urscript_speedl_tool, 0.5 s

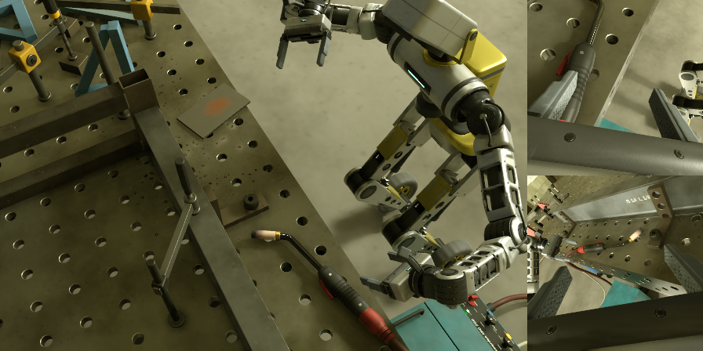R 28 1062 1113, -24 34 -91, -85 39 37, 110. L 192 1245 617, -56 63 54, 74 8 67, 86. Camera 1354, -5 81 58, 100 6 0

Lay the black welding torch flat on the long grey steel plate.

speedl(in_tool([0.000, 0.000, 0.000, 0.00, 0.00, 0.00]), a=5) # right
rq_move(0) # right
speedl(in_tool([-0.057, -0.110, 0.003, -0.14, -0.41, 0.02]), a=5) # left
rq_move(93) # left
